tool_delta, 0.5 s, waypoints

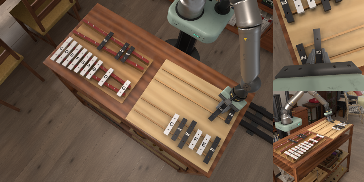R 393 1056 277, -25 94 -23, -67 1 74, 22. Base. Camera 1942, -2 94 33, 100 2 0

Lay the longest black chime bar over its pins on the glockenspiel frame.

R507501483500500500491 B500500500
